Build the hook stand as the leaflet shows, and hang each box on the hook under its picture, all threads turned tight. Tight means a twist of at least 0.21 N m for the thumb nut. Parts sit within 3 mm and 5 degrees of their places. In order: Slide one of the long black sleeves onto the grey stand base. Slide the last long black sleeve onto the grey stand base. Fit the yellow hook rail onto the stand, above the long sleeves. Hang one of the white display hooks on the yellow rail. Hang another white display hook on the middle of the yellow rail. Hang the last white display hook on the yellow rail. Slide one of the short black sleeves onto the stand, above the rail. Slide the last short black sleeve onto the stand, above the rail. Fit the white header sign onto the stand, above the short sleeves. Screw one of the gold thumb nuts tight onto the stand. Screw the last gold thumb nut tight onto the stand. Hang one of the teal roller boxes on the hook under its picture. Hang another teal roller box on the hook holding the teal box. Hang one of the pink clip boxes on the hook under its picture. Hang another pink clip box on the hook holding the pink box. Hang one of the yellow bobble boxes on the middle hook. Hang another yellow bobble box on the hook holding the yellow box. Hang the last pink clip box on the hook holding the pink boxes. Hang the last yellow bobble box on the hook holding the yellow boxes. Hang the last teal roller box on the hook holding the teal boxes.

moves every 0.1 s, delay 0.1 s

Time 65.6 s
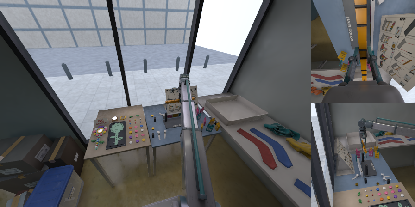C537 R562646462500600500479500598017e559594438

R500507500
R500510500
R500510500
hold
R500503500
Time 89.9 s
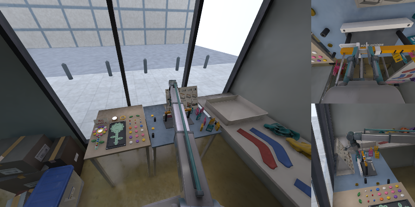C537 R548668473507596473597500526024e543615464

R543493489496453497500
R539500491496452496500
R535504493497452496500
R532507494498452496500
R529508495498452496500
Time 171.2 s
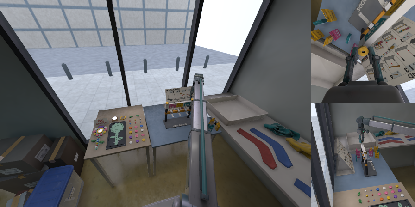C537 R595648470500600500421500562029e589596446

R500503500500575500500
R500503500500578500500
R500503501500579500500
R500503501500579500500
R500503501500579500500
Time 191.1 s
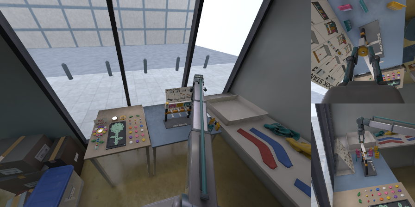C537 R595650470500600500479500402027e589597446

R500499500499578500500
R500499500499578500500
R500499500499574500500
R500499500500554500500
R500499500500530500500
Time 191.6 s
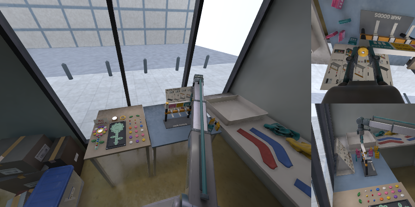C537 R595650470500600500403500474027e589597446

hold
hold
hold
hold
R500499500500476500512
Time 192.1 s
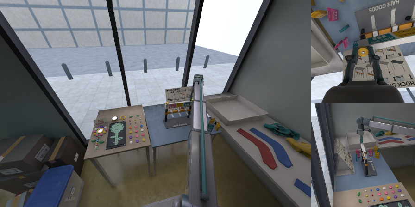C537 R595650470500600500400500500027e589597446

R500499500500451500500
R500499500500432500500
R500499500500425500500
R500500500500423500500
R500500500500422500500
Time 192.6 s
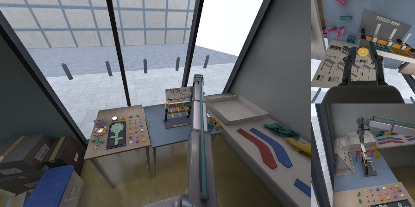C537 R595649470500600500419500441039e589597446

R500500500500422500500
R500500500500422500500
R500500500500422500500
R500500500500422500500
R500500500500421500500
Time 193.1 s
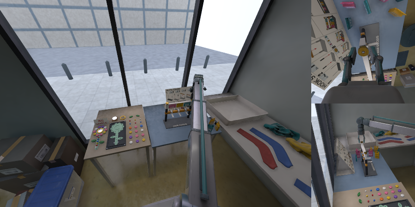C537 R595649470500600500516500401039e589597446

R500500500500421500500
R500500500500421500500
R500500500500422500500
R500500500500422500500
R500500500500422500500
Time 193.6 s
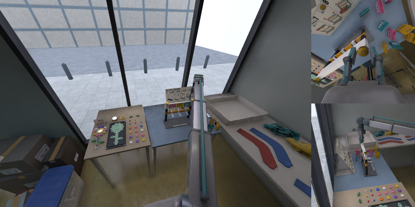C537 R595649470500600500596500470039e589597446

R500500500500422500500
R500500500500422500500
R500500500500422500500
R500500500500422500500
R500500500500421500500
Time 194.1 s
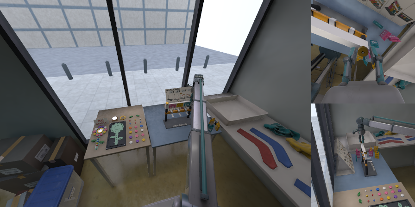C537 R595649470500600500569500572039e589597446

R500500500500421500500
R500500500500422500500
R500500500500422500500
R500500500500422500500
R500500500500429500461
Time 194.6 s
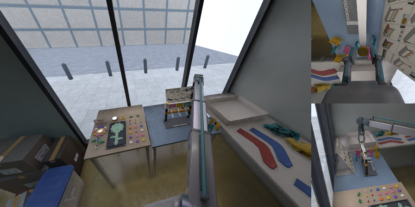C537 R595649470500600500467500594039e589597446

R500500500500466500500
R500500500500508500500
R500500500500541500500
R500500500500556500500
R500500500500561500500
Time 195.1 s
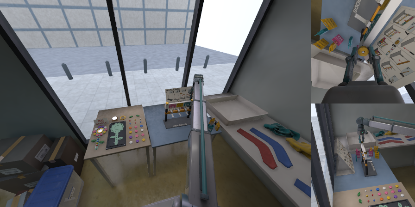C537 R595649470500600499436501577029e589597446

R500500500500562500500
R500500500500562500500
R500500500500562500500
R500500500500562500500
R500500500500562500500
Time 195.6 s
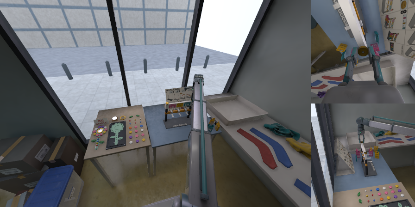C537 R595649470500600499517501599028e589597446

R500500501500563500500
R500500501500563499500
R500500501500563499500
R500500501500562499500
R500500501500562500500
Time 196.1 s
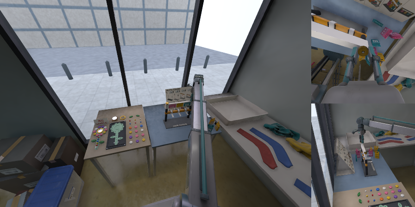C537 R595650470500600500587501549028e589597446

R500500501500562499500
R500500501500563499500
R500500501500563499500
R500500501500563499500
R500500501500562499500
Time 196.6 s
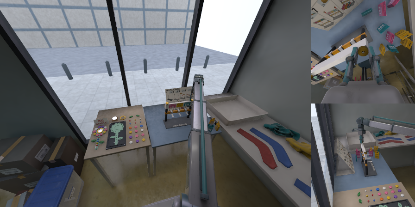C537 R595650470499600500593501464028e589597446

R500499501499562500500
R500499501499562500500
R500499501499563500500
R500499501499561499500
R500499501499550499500
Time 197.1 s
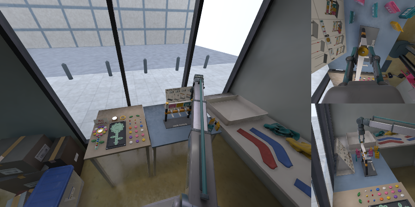C537 R595650470499600500532501405028e589597446

R500500500500496500500
hold
hold
hold
hold
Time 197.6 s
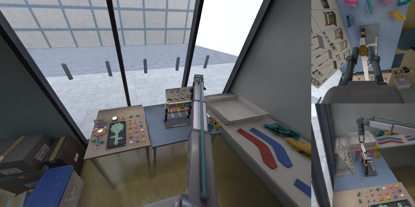C537 R595650469499600500515500401027e589597446

R500499500500504500500
R500499500500512500500
R500499500500518500500
R500499500500521500500
R500499500500516500500
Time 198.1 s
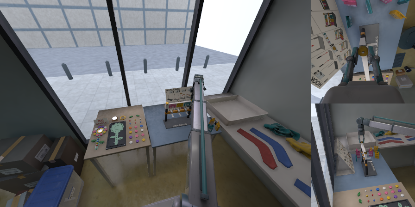C537 R595650469499600500509500400027e589597446

hold
hold
hold
hold
hold
hold
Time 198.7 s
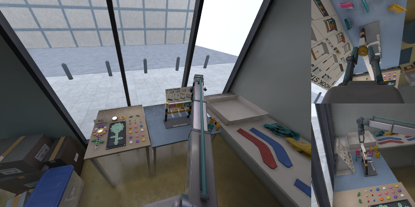C537 R595650469499600500497500400027e589597446

hold
hold
R500498500
hold
hold
R500498500500502500514
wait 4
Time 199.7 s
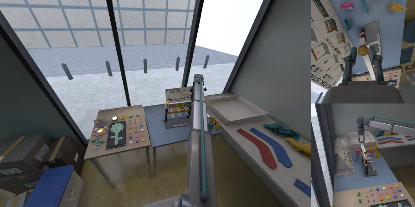C537 R595649470499600500495500400041e589597446

R500501500
R500493500
R500480500
R508472490500496498523
R521474471500488496500
R532491453501478491500
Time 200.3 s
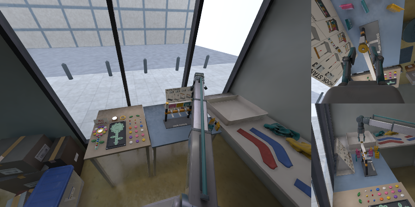C537 R595644469500600500496500400041e589592445

R538513442502470486500
R539534440504464483500
R538548441506461481500
R536555443507460482500
R535558445508461483500
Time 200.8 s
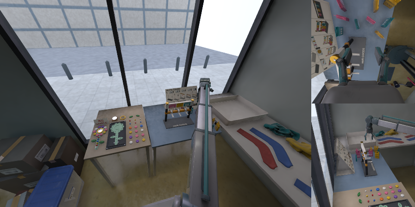C537 R610650448516598508536502407064e593599420

R535558446509463486500
R536558446509464489500
R534556448509466491500
R532553451508469493500
R527545459507475495500
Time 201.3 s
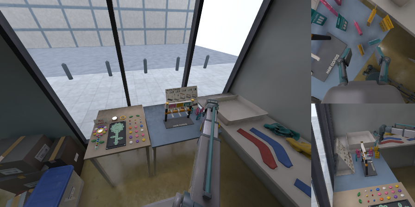C537 R625674426524592532578501438064e600623385

R520533470504481497500
R513520481503488498500
R506510491
hold
R501501499
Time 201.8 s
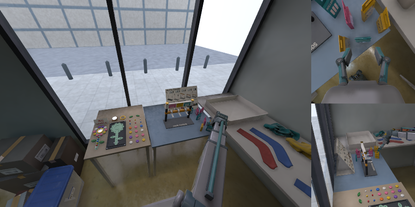C537 R633687414518588544592500461064e608636368

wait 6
R500501500
hold
hold
hold
R501512506
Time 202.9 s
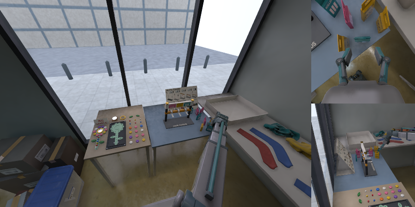C537 R633688413518588544592500461064e609636368

R503524511499499500500
R505533516
R506534517
R506532516500499500500
R506528514
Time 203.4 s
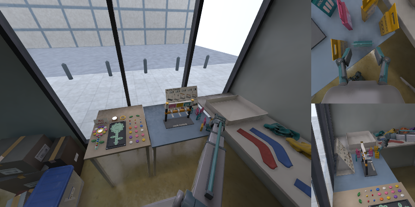C537 R634698418518588543592500462064e610644372

R504519509
hold
hold
R500501500500500500486
hold
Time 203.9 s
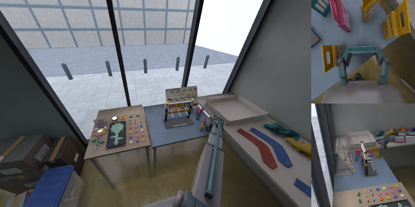C537 R636704421518588543593500462064e612650376

hold
hold
hold
hold
R500486500
R499470500
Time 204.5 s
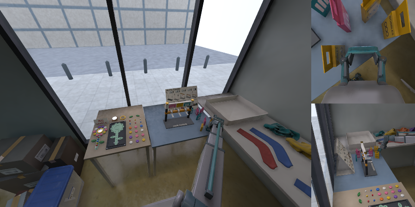C537 R636704421518588543593500462051e612650376

R494447501
R485432503
R468428507498497501500
R451437512495493502500
R438463520492483502500
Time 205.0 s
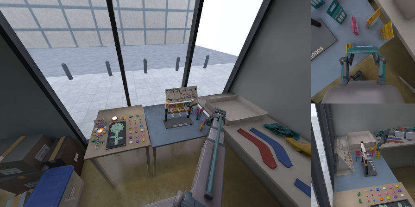C537 R629681423517589543593500464051e609633377

R432490528491474502500
R430516535495469501500
R431531539501469501500
R434537538505472501500
R441537535508476501500
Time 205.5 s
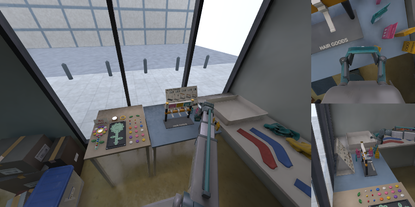C537 R602681435501592539600500499051e593627388

R454530527507482501500
R468521519506487501500
R482512511
hold
hold
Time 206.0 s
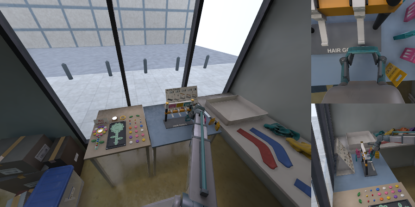C537 R587691444491589546598500520051e584639395

hold
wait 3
R500504502
R500507504
R499507509
R498504512500499500500
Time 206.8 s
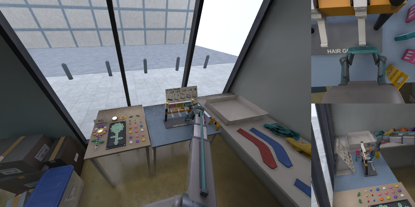C537 R586692445491588546598500520051e584640395

R496502516
R496501519
R495501522
R495501523
R495501521
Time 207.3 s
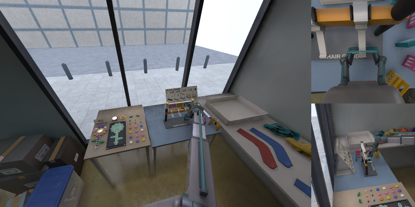C537 R585694451490588546598500521051e583641402

R496501518
R498500512
hold
hold
hold
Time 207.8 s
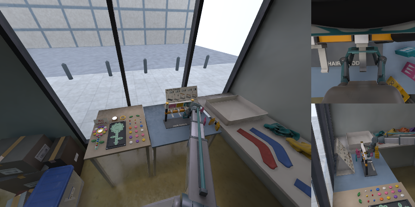C537 R584694458490588546598500521051e582642408

R500500500500500500510
hold
hold
hold
R500499499
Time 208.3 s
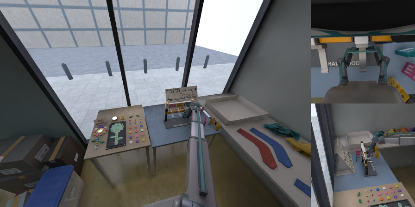C537 R584694458490588546598500521061e582642408

R502491492
R505481483500500500503
R514467472500499500500
R526460466499497500500
R546466473499496500500
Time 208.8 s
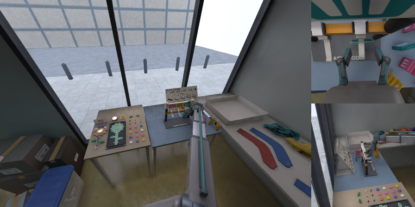C537 R586687452490588546598500522064e583637404

R563480486498495500500
R574498502499495500500
R577512512499494500500
R571519518500489500500
R562520519501484500500
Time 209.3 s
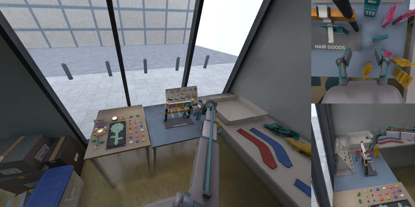C537 R612682449486589543596500529064e606631401

R547516517502483500500
R532512512502485500500
R517507507501491500500
hold
hold
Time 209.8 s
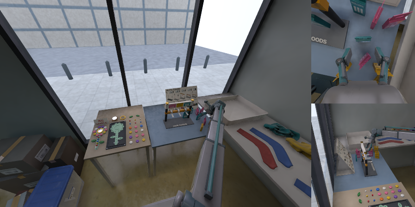C537 R628688455478588541588500547064e627637410

hold
R501500500500500500500
hold
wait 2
R497511505
R494522510
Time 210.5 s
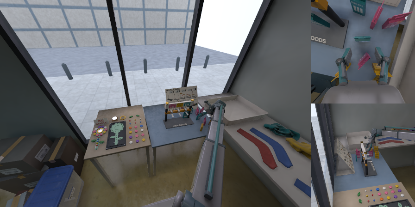C537 R629688455478588541588500548064e628637410

R491532515
R491534516
R491532515
R493527513
R495519508
